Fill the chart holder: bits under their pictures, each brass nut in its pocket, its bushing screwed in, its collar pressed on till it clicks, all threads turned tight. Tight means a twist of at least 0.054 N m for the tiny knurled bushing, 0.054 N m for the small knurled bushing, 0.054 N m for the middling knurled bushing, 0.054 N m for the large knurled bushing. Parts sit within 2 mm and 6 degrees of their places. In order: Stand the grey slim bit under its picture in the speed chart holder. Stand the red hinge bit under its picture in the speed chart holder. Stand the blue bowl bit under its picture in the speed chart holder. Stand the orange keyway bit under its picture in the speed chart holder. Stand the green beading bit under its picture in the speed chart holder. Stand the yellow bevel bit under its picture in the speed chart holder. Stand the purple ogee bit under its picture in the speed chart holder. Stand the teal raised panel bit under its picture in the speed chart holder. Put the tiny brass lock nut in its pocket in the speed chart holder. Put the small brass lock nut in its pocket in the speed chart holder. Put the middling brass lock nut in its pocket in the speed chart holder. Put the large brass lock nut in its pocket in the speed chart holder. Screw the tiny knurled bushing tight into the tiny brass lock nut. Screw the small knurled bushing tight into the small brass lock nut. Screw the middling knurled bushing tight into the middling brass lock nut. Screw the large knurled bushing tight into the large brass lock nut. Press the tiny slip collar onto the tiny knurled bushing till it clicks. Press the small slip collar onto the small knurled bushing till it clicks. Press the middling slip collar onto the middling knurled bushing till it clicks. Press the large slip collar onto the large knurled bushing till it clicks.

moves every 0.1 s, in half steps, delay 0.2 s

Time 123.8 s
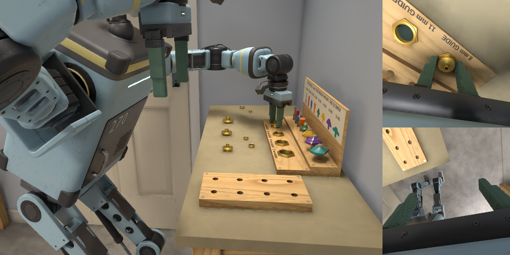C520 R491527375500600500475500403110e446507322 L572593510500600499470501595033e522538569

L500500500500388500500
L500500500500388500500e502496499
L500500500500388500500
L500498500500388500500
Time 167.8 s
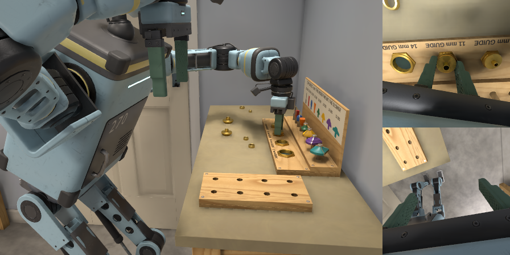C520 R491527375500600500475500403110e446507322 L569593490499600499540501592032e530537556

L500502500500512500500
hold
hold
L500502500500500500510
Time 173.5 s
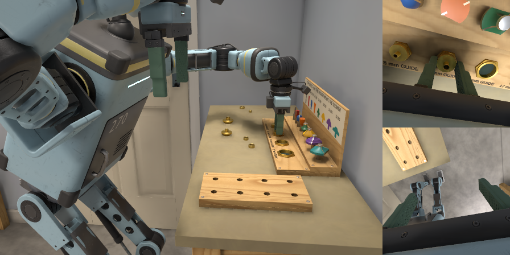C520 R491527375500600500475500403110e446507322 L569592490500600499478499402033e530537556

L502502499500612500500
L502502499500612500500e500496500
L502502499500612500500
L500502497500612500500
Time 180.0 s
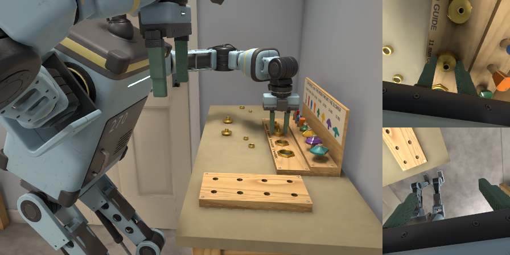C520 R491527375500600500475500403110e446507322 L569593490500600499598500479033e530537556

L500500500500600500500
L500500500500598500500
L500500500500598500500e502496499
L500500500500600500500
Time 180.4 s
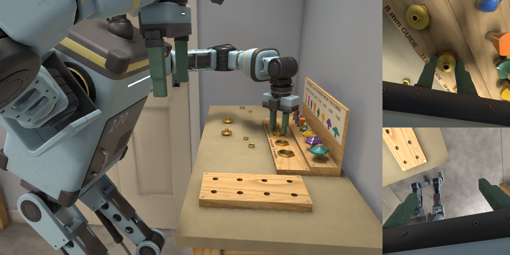C520 R491527375500600500475500403110e446507322 L569593490500600499558499419033e529537556

L500500500500602500500
L500500500501600502500
L500500500501600502500e502496496
L502500499500600500500
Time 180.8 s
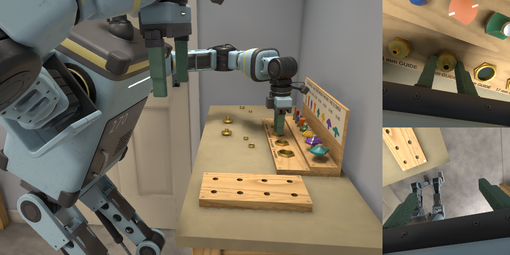C520 R491527375500600500475500403110e446507322 L569593490500600499487499401033e529537556

L502500499500600500500
L502500499500598500500
L500502500500600500500e500496500
L500502500499600498500
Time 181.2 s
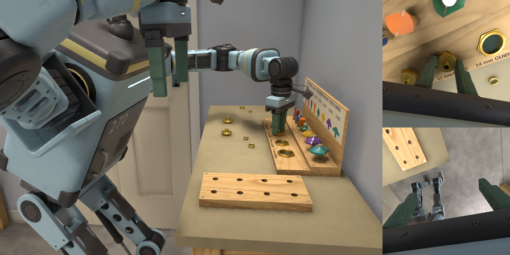C520 R491527375500600500475500403110e446507322 L569593490499600499424499435033e530537556

L502500499500600500500
L502500499500598500500
L500500500500584500500e500496500
L500502500500572500500
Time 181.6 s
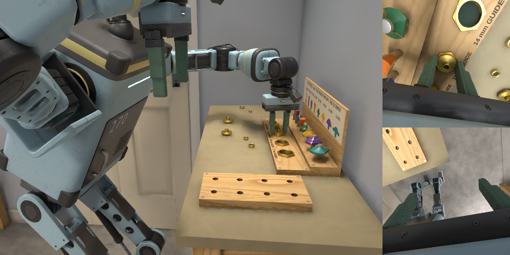C520 R491527375500600500475500403110e446507322 L569593490499600500400499504033e530537556

L500500500500568500500
L500500500500566500500
L500502500500566500500
L500502500500566500500
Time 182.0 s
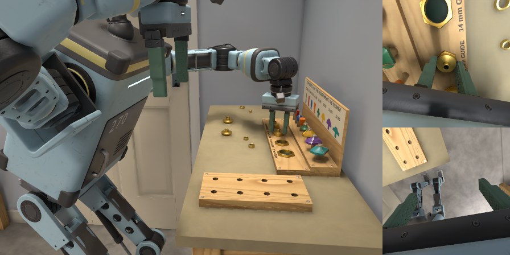C520 R491527375500600500475500403110e446507322 L569593490500600499416500555033e530537556

L500500500500568500500e500494500
L500500500500568500500
L500500500500566500500
L499500498501562502500
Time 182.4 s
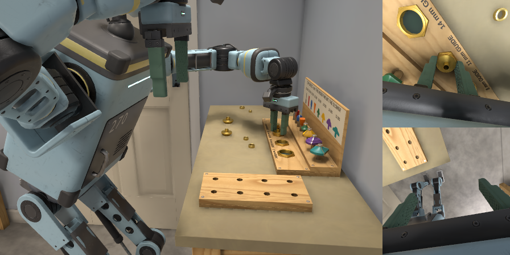C520 R491527375500600500475500403110e446507322 L569593490500600499452501588033e529537556

L500500500501542502500
hold
hold
hold
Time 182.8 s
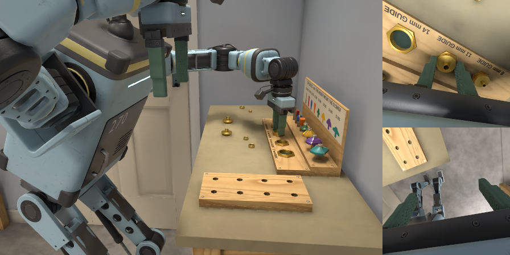C520 R491527375500600500475500403110e446507322 L569593490499600499486500599033e530537556

L500500500500500500510
L500500500500500500509
hold
hold
L497490500500498500500
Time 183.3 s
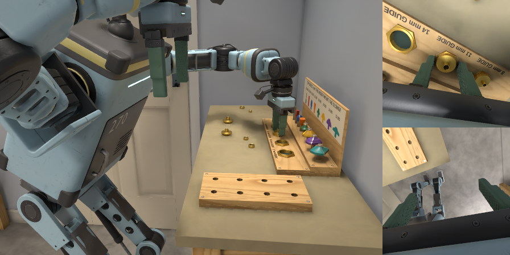C520 R491527375500600500475500403110e446507322 L569593490499600499486500599042e530537556

L496470501500494500500
L488464504499484498500
L479474508499472498500e490484520
L471488511500466500500e490488520
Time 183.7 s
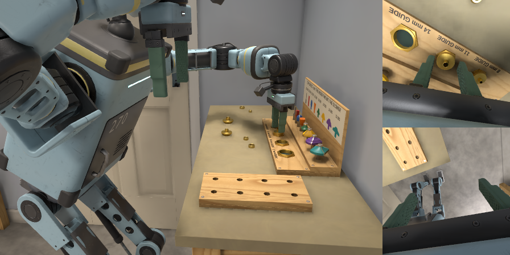C520 R491527375500600500475500403110e446507322 L569589490500600499482501598042e530536556

L468494511501462502500
L468498511501462502510
L470496509500462500500
L468498511500462500500
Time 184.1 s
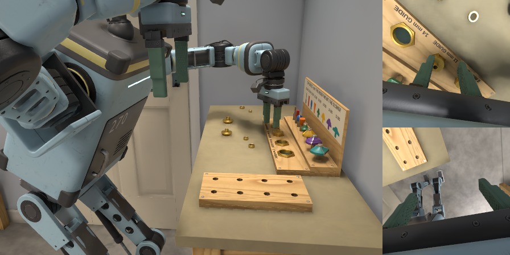C520 R491527375500600500475500403110e446507322 L562586493500600500457500591042e527534560

L468498511500462500500
L470498509500462500500
L471498511500462500500
L468500511498462501500e487494517
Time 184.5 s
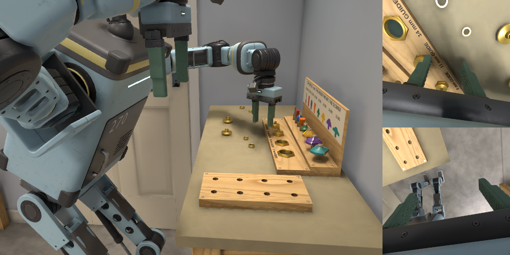C520 R491527375500600500475500403110e446507322 L556586495500600500434500575052e525534565

L468500511498462501500
L470498509500462500500
L469500512500462500500
L468498511500464500500
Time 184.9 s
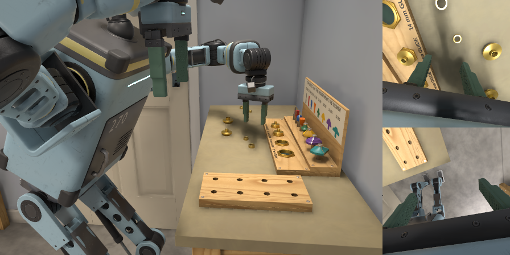C520 R491527375500600500475500403110e446507322 L549586497500600499415500553052e522533569

L468498511500462500500
L470500509500462500500
L470500509501462502500
L468500511501462502500
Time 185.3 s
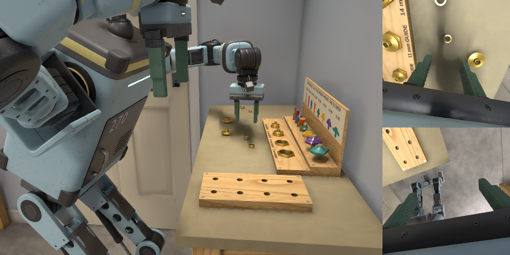C520 R491527375500600500475500403110e446507322 L543585499500600499405501531052e519534573

L468500511500462500500e486492515
L468500511500462500500
L470500509498462501500
L469500512498462501500
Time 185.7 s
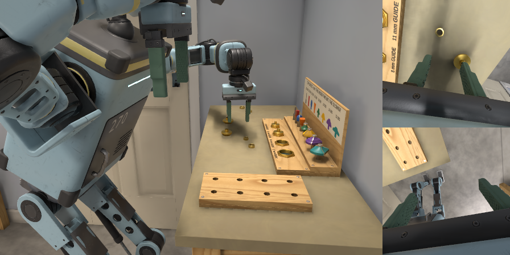C520 R491527375500600500475500403110e446507322 L536586502500600500400500502052e516533576

L469500512500462500500
L473506510500466500500
L477518506500474500500
L485520503501484502500
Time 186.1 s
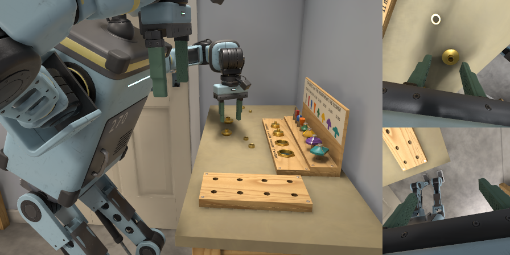C520 R491527375500600500475500403110e446507322 L529586505500600499404500471052e513533579

hold
L500502500
hold
hold
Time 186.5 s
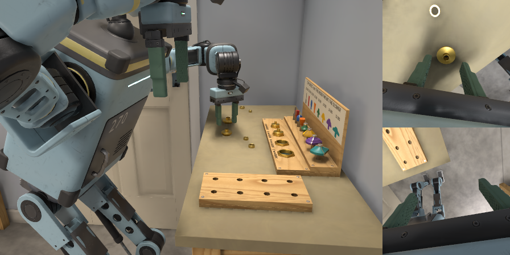C520 R491527375500600500475500403110e446507322 L526588505499600500408499461052e512535581

L500522500
L500542500
L500546500
L500536500
L500520500
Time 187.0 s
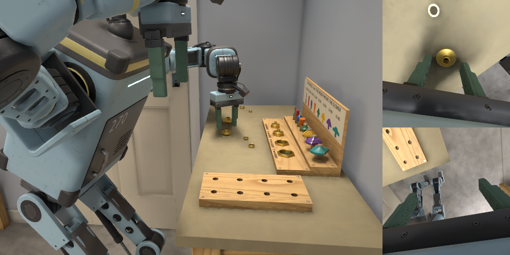C520 R491527375500600500475500403110e446507322 L526592505499600500408499461052e512536581

L500506500
hold
L500500500500500500460
L500500500500500500460
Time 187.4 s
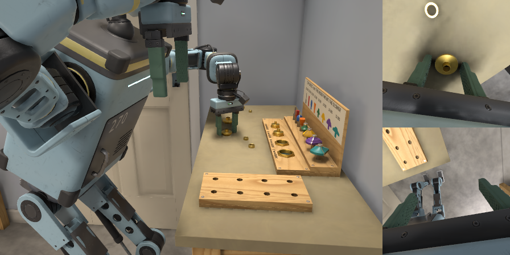C520 R491527375500600500475500403110e446507322 L526598505499600500408499461052e512538580

L500500500500500500460
L500500500500500500490
L500500500500500500490
L500500500500500500490
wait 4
L507482495500494500500
L515466487500488500500e513480491
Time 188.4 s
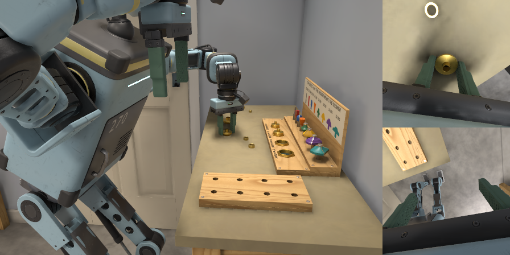C520 R491527375500600500475500403110e446507322 L526598505499600500408499461037e512538580

L530464473500478500500
L542474462500470500500
L550478459499466498500
L550482459499466498500
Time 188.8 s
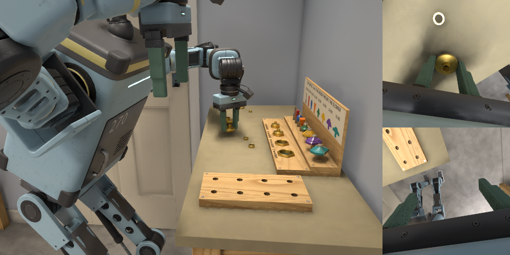C520 R491527375500600500475500403110e446507322 L530593502499600500412499453037e515536578

L549486458500466500500
L549488458500466500500
L550490459500464500500
L550492459502464499500e527490456
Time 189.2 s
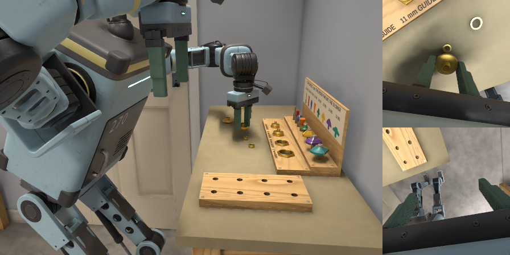C520 R491527375500600500475500403110e446507322 L539589494499600499424499435037e522535568

L548494461500466497500e527492451
L549494458499466498500e523492454
L549496458500466500500
L549496458500466500500
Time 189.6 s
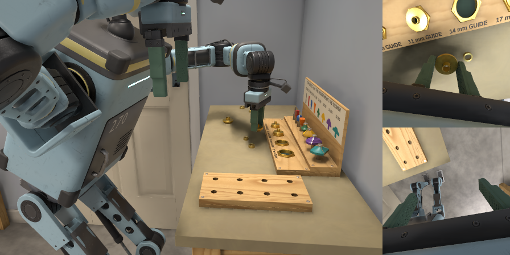C520 R491527375500600500475500403110e446507322 L551587484500600500447500415037e529533558

L547502459499466498500
L546502462499466498500
L535510473500474500500
L522520482500484500500
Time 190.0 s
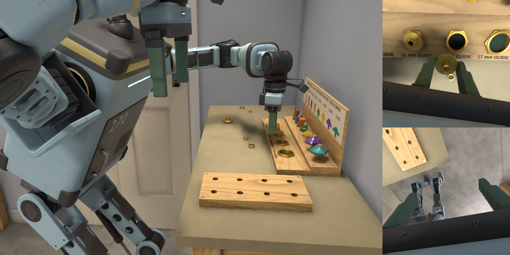C520 R491527375500600500475500403110e446507322 L560586476499600499468499405037e533533547

L511516492
L503506498499498498500
hold
hold
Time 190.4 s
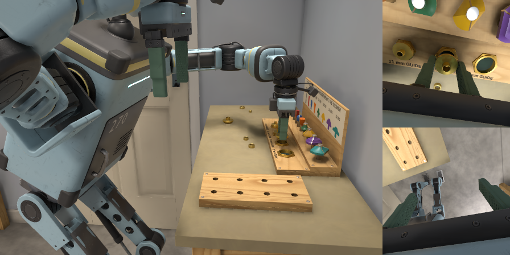C520 R491527375500600500475500403110e446507322 L567589471499600499484499401037e535535541

hold
hold
L500508500
L500516500
L500516500
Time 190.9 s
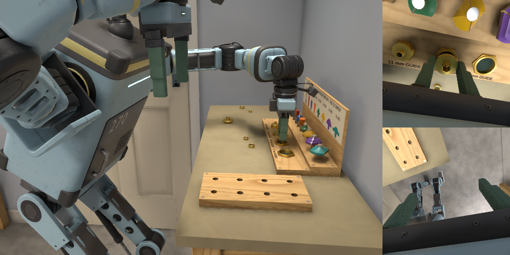C520 R491527375500600500475500403110e446507322 L567589471499600499484499401037e535535541

L500510500500508500500
L500506500500544500500e502496496
L500502500500584500500
L500502500500604500500
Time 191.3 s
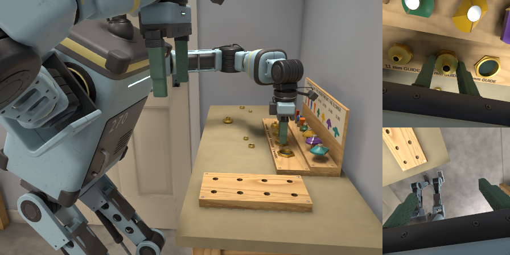C520 R491527375500600500475500403110e446507322 L567592471499600499482499402037e535536541

L500502500500608500500
L500502500500608500500e500498500
L500502500500608500500
L500502500500608500500
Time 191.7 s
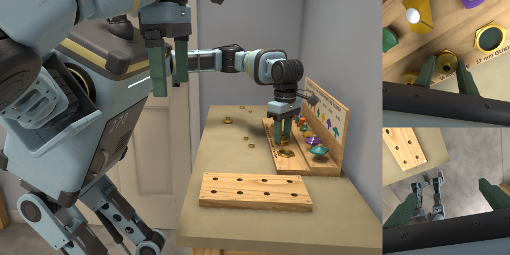C520 R491527375500600500475500403110e446507322 L567592471499600499417499444037e535536541

L500502500500608500500e500498500
L500502500500608500500
L500502500500608500500
L500502500500608500500
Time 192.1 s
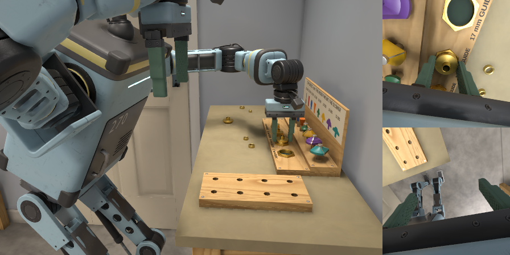C520 R491527375500600500475500403110e446507322 L567592471499600499402500521037e535536541

L500502500500608500500e500498500
L500502500500608500500
L500502500500608500500
L500502500500608500500e500500500
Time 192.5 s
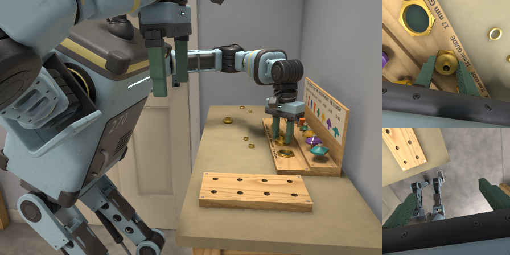C520 R491527375500600500475500403110e446507322 L567592471499600499447501585037e535536541

L500502500500608500500
L500502500500608500500
L500502500500608500500e500498500
L500502500500608500500
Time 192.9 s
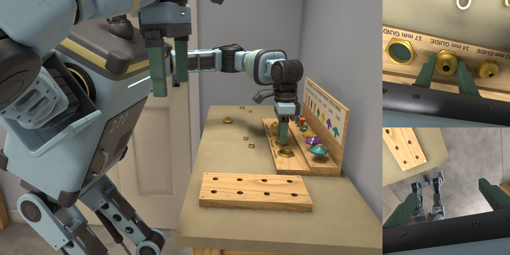C520 R491527375500600500475500403110e446507322 L567592471500600499515501599037e535536541

L500502500500602500500
L500502500500564500500
hold
hold
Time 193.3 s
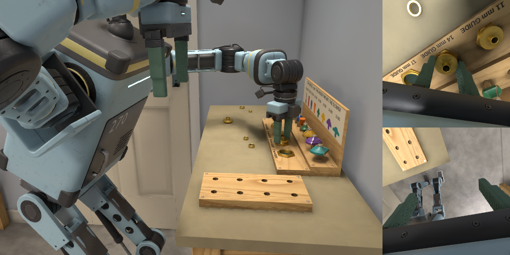C520 R491527375500600500475500403110e446507322 L567592471500600499584501555037e535536541

hold
L500502500500500500510
L500502500500500500506
hold
hold
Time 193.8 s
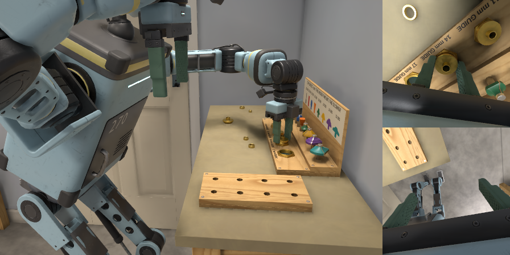C520 R491527375500600500475500403110e446507322 L567593471500600499586501551043e535537541

L500500500500474500500
L500500500500430500500e500494500
L500500500500400500500
L500498497500390500500
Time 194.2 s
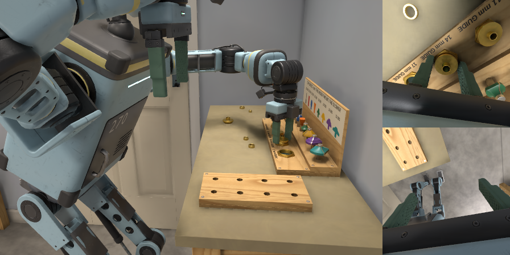C520 R491527375500600500475500403110e446507322 L567593471500600499585501553043e535537541

L500500500500388500500e500498500
L500500500500388500500
L500500500500388500500
L500500500500388500500e500498500
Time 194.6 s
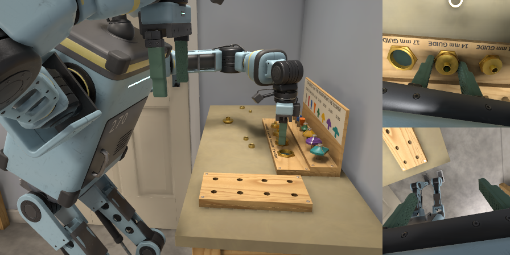C520 R491527375500600500475500403110e446507322 L567593470499600499528501596043e535536541

L500500500500388500500
L500498500500390500500
L500500500500388500500e500498500
L500500500500388500500
